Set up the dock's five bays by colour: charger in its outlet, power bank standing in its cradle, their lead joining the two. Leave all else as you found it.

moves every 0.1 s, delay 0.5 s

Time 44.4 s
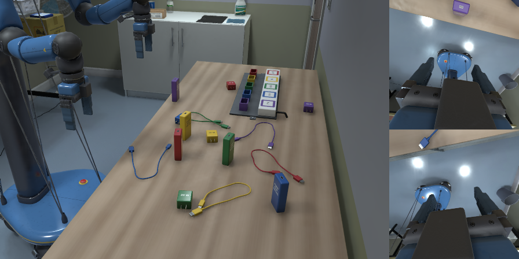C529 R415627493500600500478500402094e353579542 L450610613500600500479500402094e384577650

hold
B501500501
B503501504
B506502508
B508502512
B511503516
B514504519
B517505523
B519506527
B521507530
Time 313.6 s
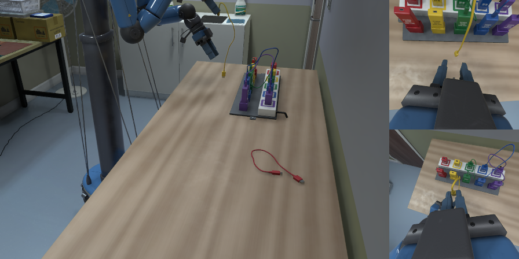C529 R525573641563577512520500402012e439587612 L525624649554581477460500408033e438587720

hold
hold
hold
hold
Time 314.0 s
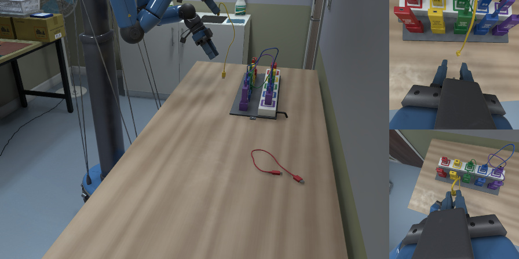C529 R525573641563577512519500402012e439587612 L525624649554581477460500408033e438587720

R500500500 L500499500
R500500501 L501499501
hold
hold
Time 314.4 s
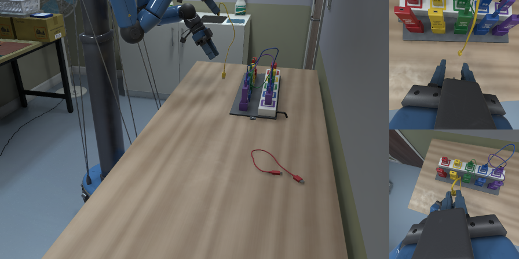C529 R525573641563577512519500402012e439587612 L525624649554581477460500408039e438587720

L500500500
hold
hold
hold
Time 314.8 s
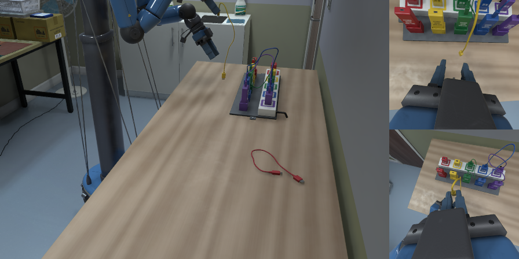C529 R525573641563577512519500402012e439587612 L525624649554581477460500408039e438587720

hold
R500499501
hold
R499500501
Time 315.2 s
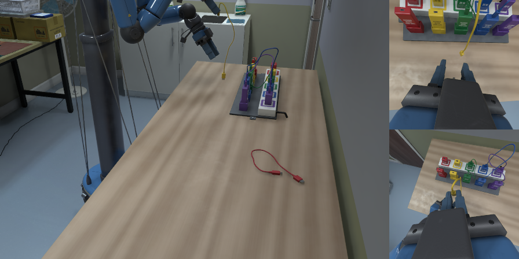C529 R525573641563577512519500402012e439587612 L525624649554581477460500408039e438587720

hold
hold
hold
L501502499500504500500
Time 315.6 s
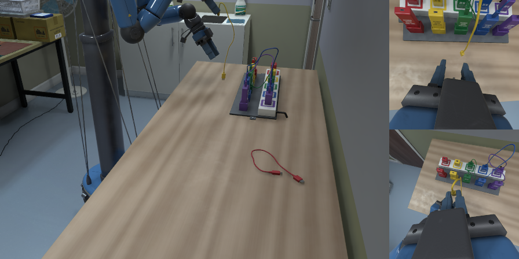C529 R525573642563577512519500402012e439587612 L525624649554581477460500408039e438587720

L503504498500508501500
L504506496500512501500
L505508495501516501500
L506509495501517501500
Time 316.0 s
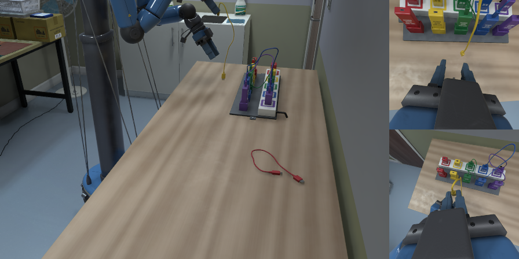C529 R525573642563577512519500402012e439587612 L525624649554581477460500408039e438587720

L506509495500517501500
L505509495500517501500
L505509496500517501500
L505509496500517501500
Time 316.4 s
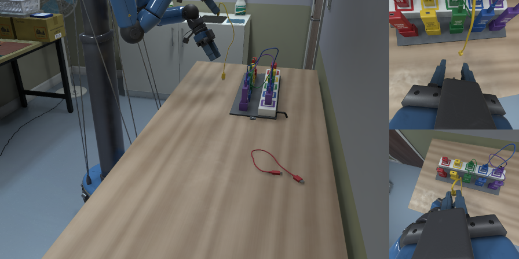C529 R525573642563577512519500402012e439587612 L527627648548582468444500417039e438587719

L505509496500517501500
L505509496500517501500
L505509496500517500500
L504509497500517500500
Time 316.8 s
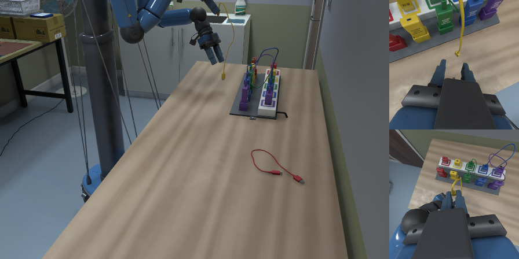C529 R525573642563577512519500402012e439587612 L529631646537582457425499434039e441588715

L504509497500517501500
L505509497500517501500
L504509496500515500500
L503508491500510500500
